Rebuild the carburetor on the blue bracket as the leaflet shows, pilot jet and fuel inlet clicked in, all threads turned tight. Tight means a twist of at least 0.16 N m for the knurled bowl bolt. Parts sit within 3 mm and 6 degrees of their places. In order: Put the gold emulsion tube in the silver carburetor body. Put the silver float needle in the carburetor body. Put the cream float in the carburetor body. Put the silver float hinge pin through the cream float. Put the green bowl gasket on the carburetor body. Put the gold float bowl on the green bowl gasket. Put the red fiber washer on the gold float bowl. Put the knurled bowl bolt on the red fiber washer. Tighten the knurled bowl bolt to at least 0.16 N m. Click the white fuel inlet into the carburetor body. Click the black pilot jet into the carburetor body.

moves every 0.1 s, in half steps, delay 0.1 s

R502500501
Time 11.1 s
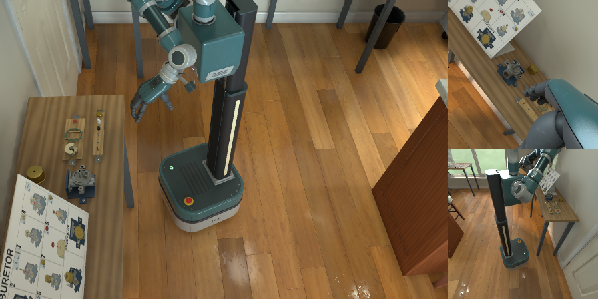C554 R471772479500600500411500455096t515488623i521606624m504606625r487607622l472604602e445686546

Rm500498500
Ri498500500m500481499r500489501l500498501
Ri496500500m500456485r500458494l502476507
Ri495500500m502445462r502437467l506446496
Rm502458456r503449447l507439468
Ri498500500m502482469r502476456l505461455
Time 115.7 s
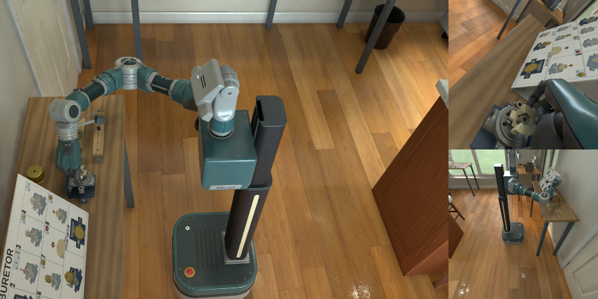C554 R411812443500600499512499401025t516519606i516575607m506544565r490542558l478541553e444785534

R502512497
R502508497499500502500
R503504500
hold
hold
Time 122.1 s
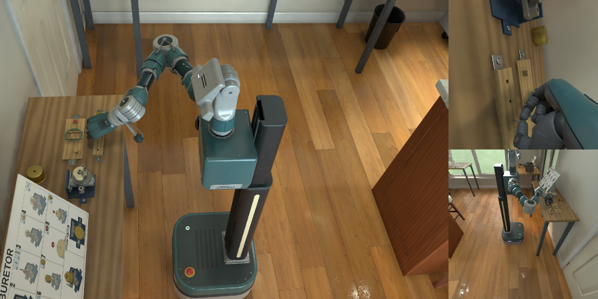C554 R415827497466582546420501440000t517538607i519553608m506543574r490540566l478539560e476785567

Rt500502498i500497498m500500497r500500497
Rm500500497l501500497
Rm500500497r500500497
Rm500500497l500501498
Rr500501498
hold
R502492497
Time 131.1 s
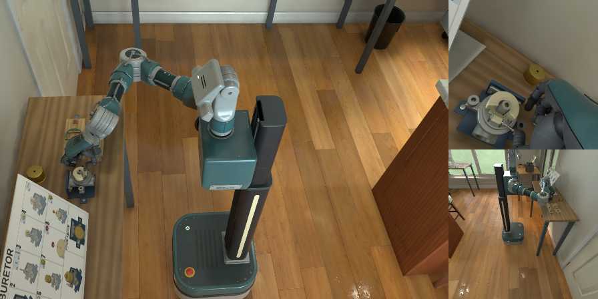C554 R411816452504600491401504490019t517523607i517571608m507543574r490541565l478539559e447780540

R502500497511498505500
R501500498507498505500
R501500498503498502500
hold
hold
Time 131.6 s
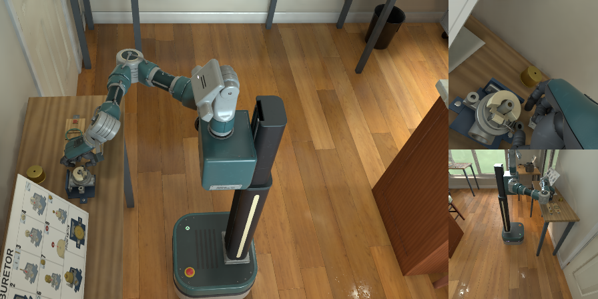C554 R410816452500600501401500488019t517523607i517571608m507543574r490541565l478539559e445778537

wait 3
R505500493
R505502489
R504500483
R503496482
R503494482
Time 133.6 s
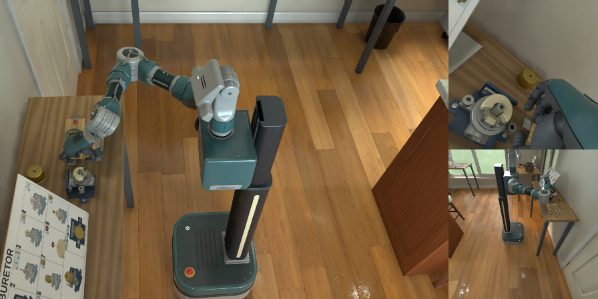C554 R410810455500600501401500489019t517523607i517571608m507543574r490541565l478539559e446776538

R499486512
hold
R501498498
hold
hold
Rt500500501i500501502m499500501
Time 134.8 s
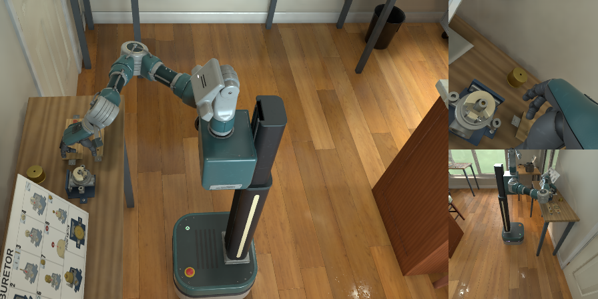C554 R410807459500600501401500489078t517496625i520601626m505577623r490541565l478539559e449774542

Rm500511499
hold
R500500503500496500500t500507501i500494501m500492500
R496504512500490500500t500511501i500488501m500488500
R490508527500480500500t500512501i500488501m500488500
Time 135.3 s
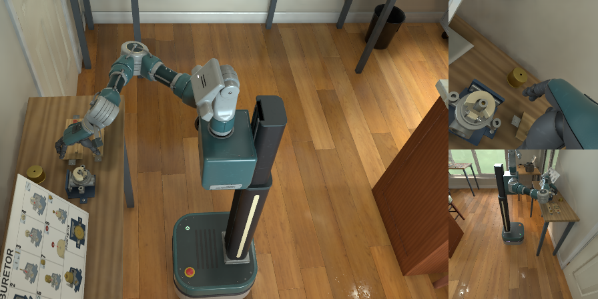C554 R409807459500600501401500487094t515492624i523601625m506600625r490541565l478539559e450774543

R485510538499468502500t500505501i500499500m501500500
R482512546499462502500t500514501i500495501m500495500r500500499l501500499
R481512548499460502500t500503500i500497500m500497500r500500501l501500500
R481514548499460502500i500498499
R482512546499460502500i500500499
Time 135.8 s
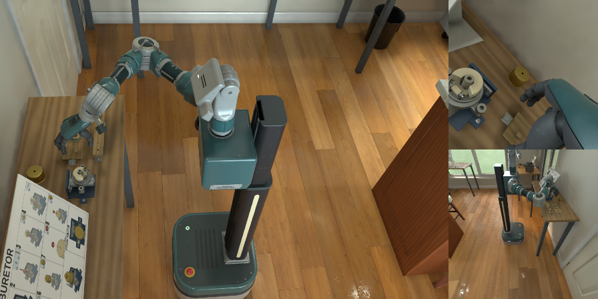C554 R405809469500600500408500462069t515507625i523591626m506591625r490541565l479539559e458777554

R482514546500460500500t500505500m500496500r500499500
R480512545500460500500t500516500i500494501m500492499r500500497l500500498
R479514547499460502500t500499500i500499500m500501500r499500500l500500501
R481512548499460502500r500500501l500500501
R483514549499460502500
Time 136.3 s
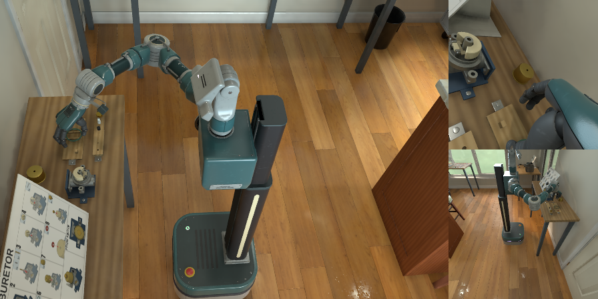C554 R399813483499600499429499430063t515510625i523589626m506587625r490540565l479539559e468781562

R482512546500460500500
R482516543500462500500
R484520540500466500500
R489526529499474502500e498504499
R494524515500484500500e498502499
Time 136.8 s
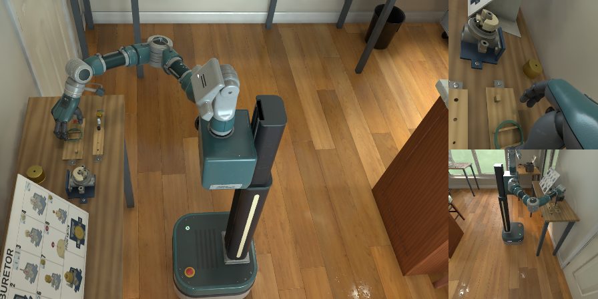C554 R395818494499600498455498411072t515504625i523590625m506590625r490540566l479539560e469783563

R498520506500492500500e498504499
R502514501e498506499
R503510500e500504500
Re498504499
R502502497
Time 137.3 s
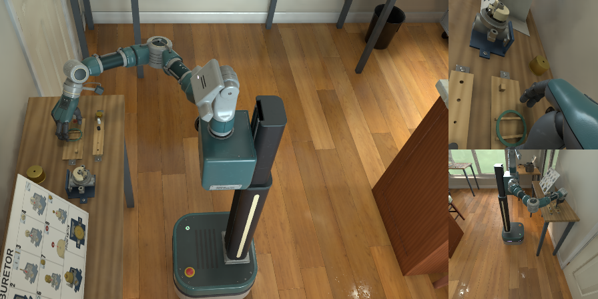C554 R394822496500600498460498408072t515504625i523590625m506591625r490540566l479539560e469784563

hold
hold
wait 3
R503510500
R502522501
R502528501502500501500
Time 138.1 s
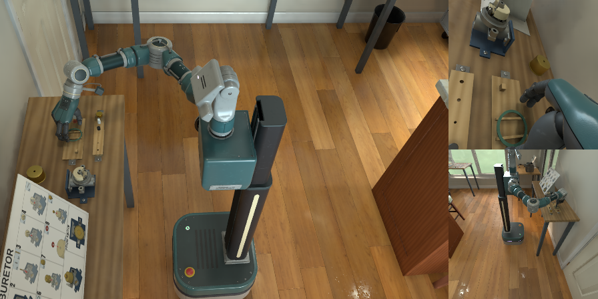C554 R394823496499600498460498408072t515504625i523590625m506591625r490540566l479539560e469784563

R500524500
R501514498
hold
hold
Rt500501500i500497500m500497500
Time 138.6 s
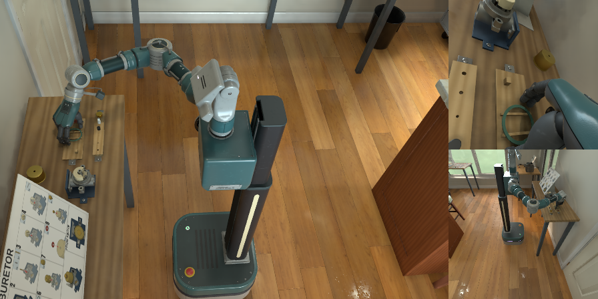C554 R394828496499600499460498408072t515504625i523590625m506591625r490540566l479539560e469786563

Rt500503500i500495500m500495500
Rm500495500
Rt500503500i500495500m500495500
Rt500503500i500495500m500495500
Rt500503500i500495500m500495500
Rt500503500i500495500m500495500
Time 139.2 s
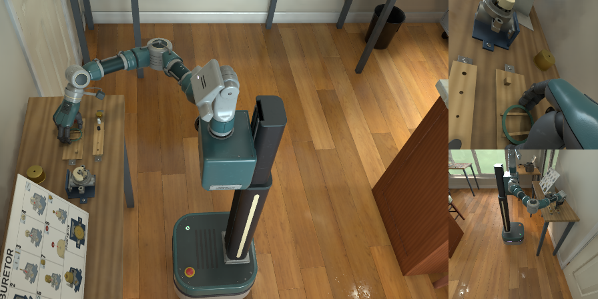C554 R394828496499600499460498408061t515507625i523583625m506583625r490540566l479539560e470786563

Rt500503500i500495500m500495500
Rt500499500i500499500m500495500
Rt500502500m500499500r500500499l500500499
Rr500500498l500500498
Rt500504500r500500497
Ri500499500l500500498
Ri500498500r500501498
Rm500498499
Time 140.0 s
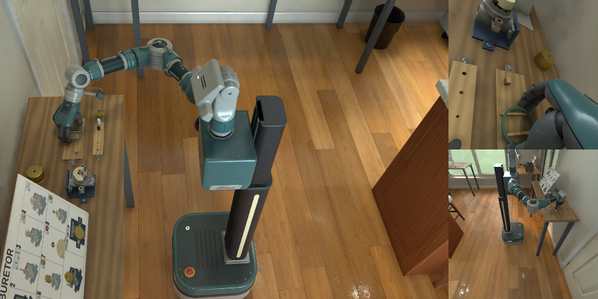C554 R394828496499600499460498408057t515508625i523580625m506580626r490540563l478539557e470786563

R502496497
R502486497
R503472495
R511454478
R517444456
R526446428
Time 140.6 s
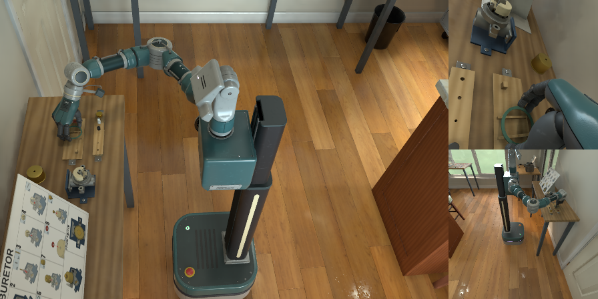C554 R395822494499600498460498408056t515508625i524579625m506579625r490541563l478539557e468784562

R531454407
R537458396e461484468
R538458394e458478463
R538458397
R538462397
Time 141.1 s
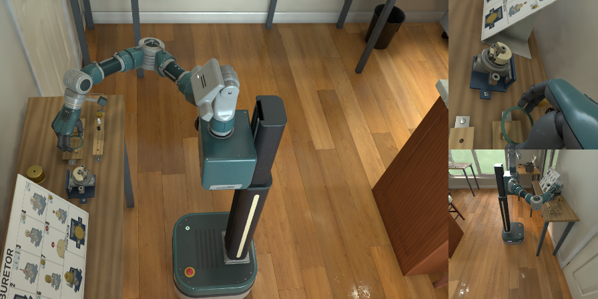C554 R402811472499600499460498408056t515508625i524579625m506579625r490541563l478539557e461780556

R538464397
R536472401
R531484414
R525496434
R516508460500500497500e483496478
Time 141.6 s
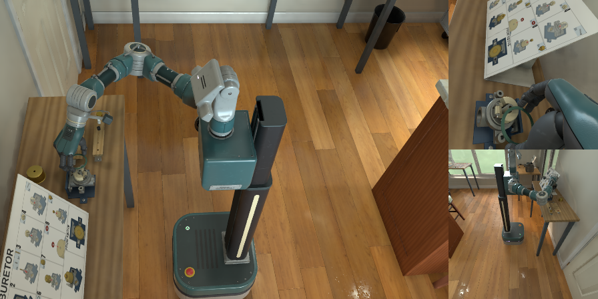C554 R410804448499600499460498408056t515508625i524579625m506579625r490541563l478539557e450777543

R509514477
R504514491
R503512495
hold
R503504500
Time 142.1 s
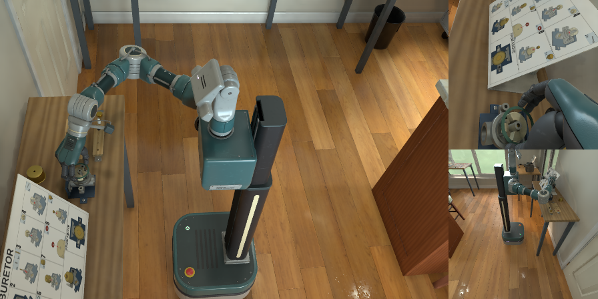C554 R412807442500600499460499408056t515508625i524579625m506579625r490541563l478539557e447777540

hold
hold
hold
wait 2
R500508497500500497500
R500518497498500496500
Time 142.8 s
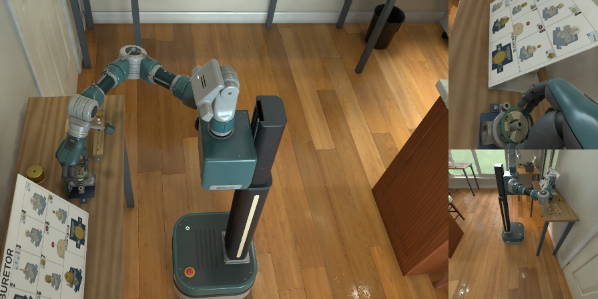C554 R412807442500600498460499408056t515508625i524579625m506579625r490541563l478539557e447777540

R500528497498500496500
R501530498
R503528500
R503520500500500500500
hold
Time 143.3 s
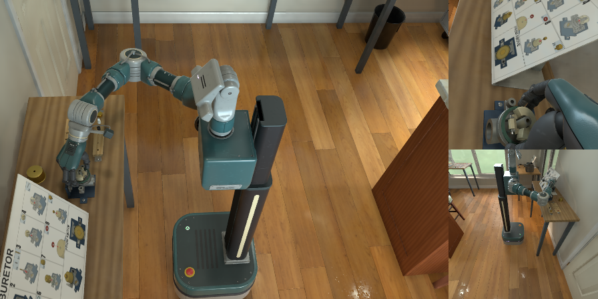C554 R412814442503600497460499408056t515508625i524579625m506579625r490541563l478539557e448781540

R502504497
R502500497
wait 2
Rt500502500i500499500m500499500
Rt500501500i500501500m500499500
Rt500499500m500501500
Rt500498500i500502500m500502500
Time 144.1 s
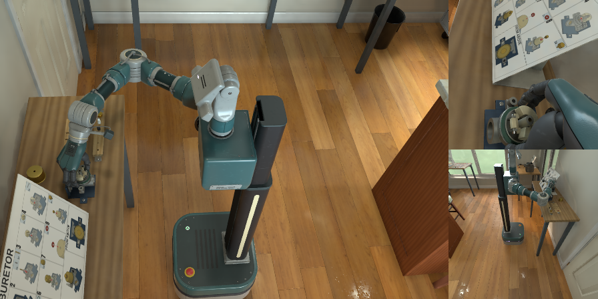C554 R412815442503600497460499408057t515507625i524580626m506579625r490541563l478539557e448781540

Rt500497500i500503500m500503500
Rt500497500i500503500m500503500
Rt500497500i500505500m500505500
Rt500499500i500506500m500506500r500500502l500500501
Rt500501500m500505500l500500502
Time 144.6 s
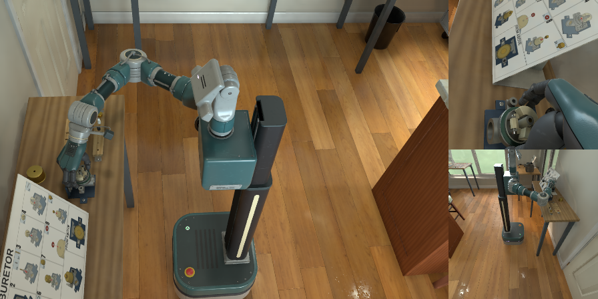C554 R412815442503600497460499408066t515504625i524585626m506584625r490541563l478539557e448781540

hold
R503494500r500500502
R503482500r500499501l501500501
R501460498r500499501
R500436497500498500500
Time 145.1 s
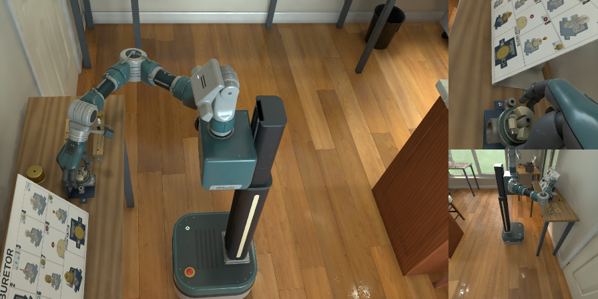C554 R412813442503600497460499408068t515505625i524588626m506588625r490540566l479539559e448781541

R480436501500490503500t500499500i500501500m500501500
R450458509501478506500
R425486513501468508500e484498474
R417500517502466511500
R418508516501464513500
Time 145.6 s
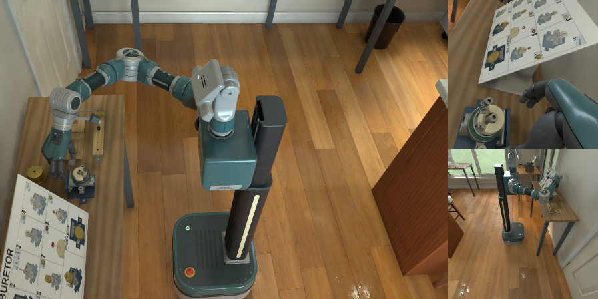C554 R400803444499600498476498403070t515504625i524589626m506589625r490540566l479539559e445777536

R421516515501464513500
R421524515502464511500
R421528515501464513500
R428534512502466511500
R438540512502472511500
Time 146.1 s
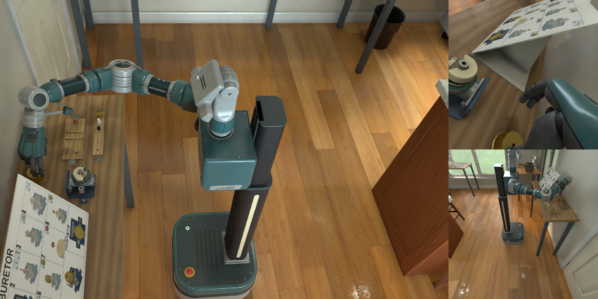C554 R379808449490599497507497400070t515504625i524589626m506589625r490540566l479539559e440780525

R457538509501480508500
R478534504501488506500e495502477
R494522501e496504488
Re500500497
hold
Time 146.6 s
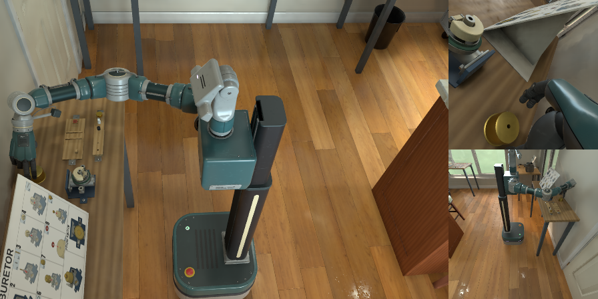C554 R371816451486599496520499402070t515504625i524589626m506589625r490540566l479539559e437782516

hold
hold
hold
R501508498
R503520500
R501534498499500502500
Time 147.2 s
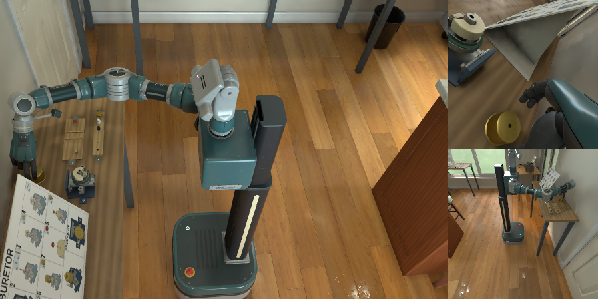C554 R371818451486599496520499402070t515504625i524589626m506589625r490540566l479539559e437783516

R501540498
R501538498
R501528496
R501514496
hold
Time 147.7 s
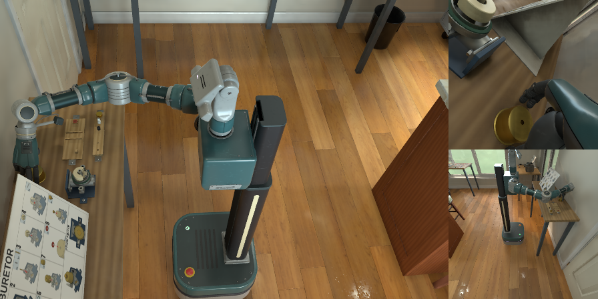C554 R370826450486599496520499402070t515504625i524589626m506589625r490540566l479539559e438787517

R503498500
Rt500502500i500498500m500497500
Rt500504500i500496500m500495500
Ri500496500m500495500
Rt500504500i500496500m500495500
Rt500504500i500495500m500495500
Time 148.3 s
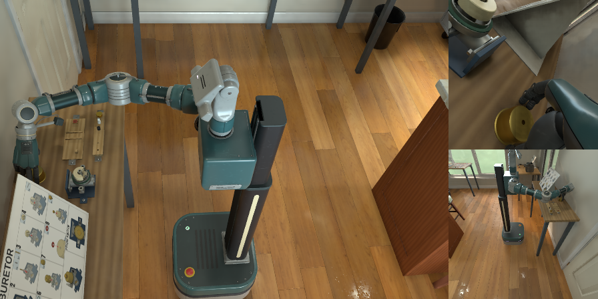C554 R370826450485599496520499402063t515507625i524586626m506585625r490540566l479539559e438787516

Rt500504500m500495500
Rt500504500i500495500m500495500
Rt500504500i500495500m500495500
Rt500504500i500495500m500495500
Rt500499500i500499500m500499500
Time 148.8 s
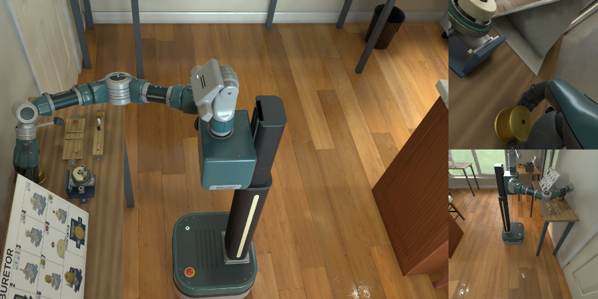C554 R370826450485599496520499402052t515511625i524579626m506577625r490540566l479539559e438787516

Rt500505500i500499500m500499500
Rt500510499i500497499m500497499r500500497l500500497
hold
Rt500510499i499495499m500495499
Rr500500497l501500498
Rt501509499l501501498
Rr500500497l501501498
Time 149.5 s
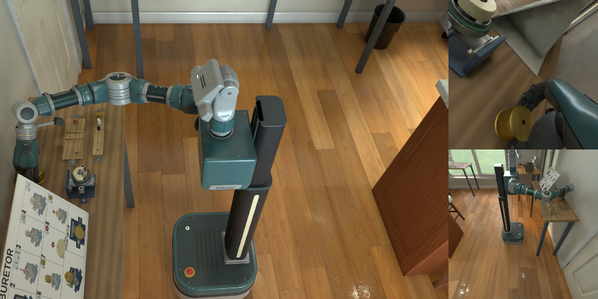C554 R370826450485599496520499402050t515513624i524578625m506577625r491540562l479539556e438787516

R503496500r499500497l500500498
R503486500
R507470497i500495500r500501497l500500498
R525448493500506500500
R547430489500514500500
R568420487500522500500t500509499r499501499l500501499e519474560
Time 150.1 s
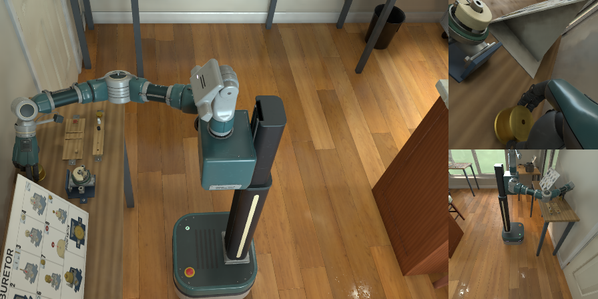C554 R373819450486599496517498401050t515513624i524578625m506577625r491541557l479540552e439784521

R582420484500528500500e521468561
R592426481500530500500e521462557
R595430479500530500500r500502499l500501499
R601448478501530498500
R604466478500528497500
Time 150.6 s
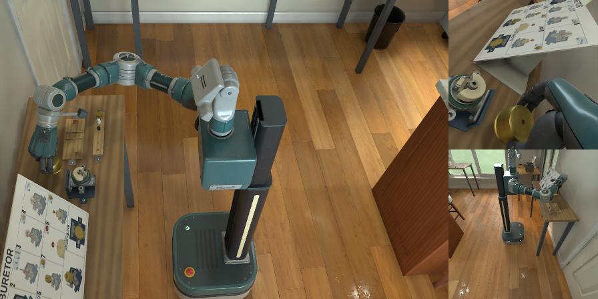C554 R392802446484599499495499400050t515512624i524578625m506577625r490542556l478541551e443777533

R592488481498524499500
R571502486500518500500
R543512491501510498500
R522518493501504498500
R508518496
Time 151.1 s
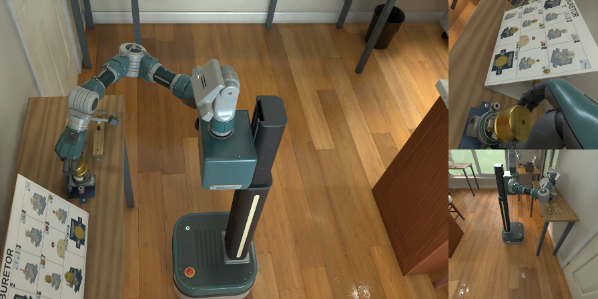C554 R412799443485599502477499403050t515512624i524578625m506577625r490543556l478542551e447774539

R504514498
R503508500
R503504500500500500500
hold
hold
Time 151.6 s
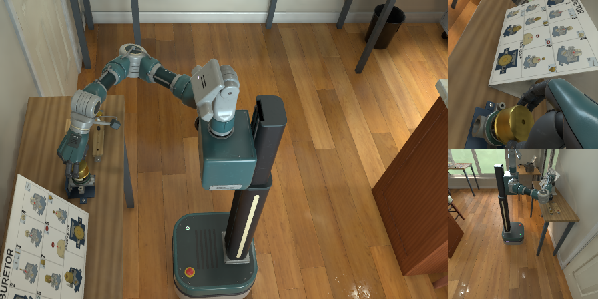C554 R412802443485599502477499403050t515512624i524578625m506577625r490543556l478542551e447775540

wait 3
R500508497498500499500
R500516497
R500526497e504510508
R502530497
R502528497
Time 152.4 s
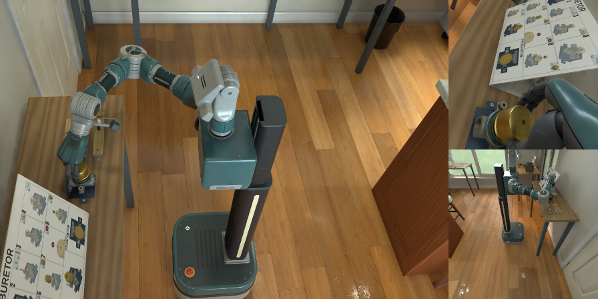C554 R412805442486599501477498403050t515512624i524578625m506577625r490543556l478542551e447776540

R502520497
R501508498
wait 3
Rt501510500
hold
hold
Rt501505500i499498500m500497500
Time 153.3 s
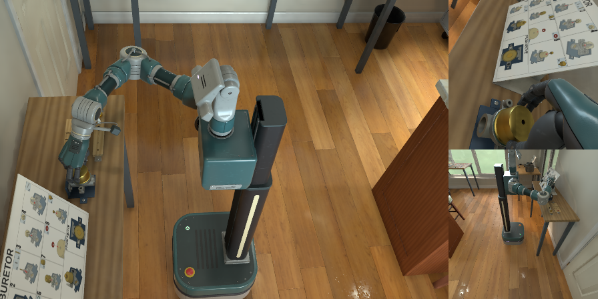C554 R412809442486599501477498403050t515512625i524578626m506577626r490543556l478542551e448778540

Rt500500499i500499500m500499500
Rt500499500i500501500m500501500
Rt500498500i500502500m500502500
Rt500498500i500503500m500503500
Rt500498500i500503500m500503500
Rt500495500i500508500m500509500r500499504l500499503
Rt500497500
Rr500498507l501498506
Ri500501500l500499503
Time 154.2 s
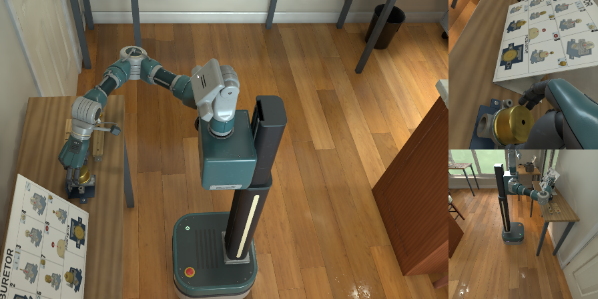C554 R412809442486599501477498403065t515506625i524586626m506586626r490542559l478541553e448778540

R503494500r500501503l500500503
R503486500r500500502l500500502
R503470500r500500502
R502452501
R501446513r500499501l500500501
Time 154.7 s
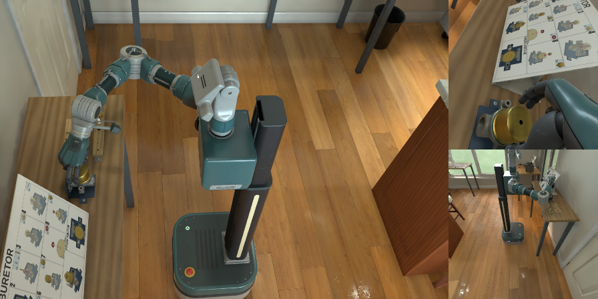C554 R412806443486599502477498403066t515506624i524587626m506588626r490541564l478540558e448777540

R499458533r500499501
R496474544
R498486538l501499501
R499494519
R502498504500500500500
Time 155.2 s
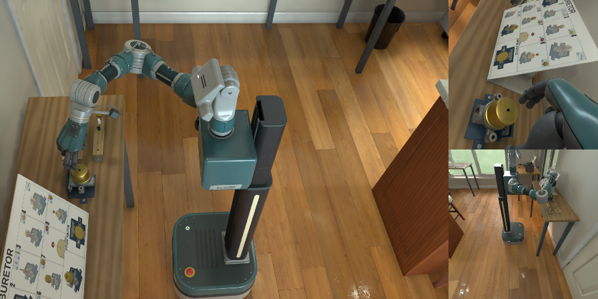C554 R411797450485599501476498403066t515506624i524587626m506588626r490540566l478540559e451774545

hold
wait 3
Ri500501500m500499500
Rt500496500i498506500m499487496
Rt500489500i495512500m499466480
Rt500484499i494514499m499461462
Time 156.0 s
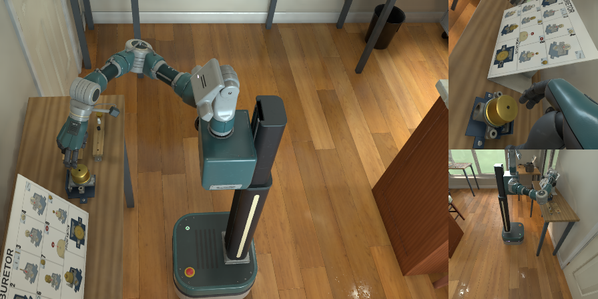C554 R411797451486599501476498403066t515506624i524589626m506584625r490540566l479539560e451774545

Rt500486498i494511498m500472459
Ri496506498m500490472
Rm501497489
Rm501499494
Rm501499496
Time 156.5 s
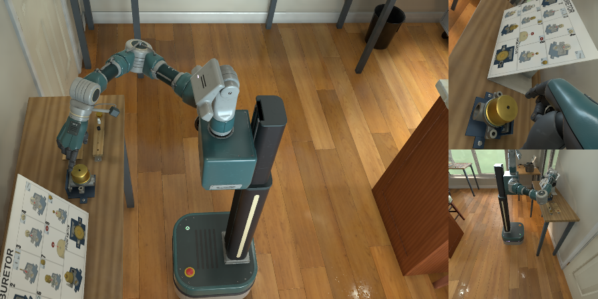C554 R411797451486599501476498403071t515488623i516605624m505544578r490540566l479539560e451774545

hold
hold
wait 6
R499502509t500506502i499494502
R494506523501498498500t500513502i499487502
R485516548500492497500t500515500i500483497e521510529
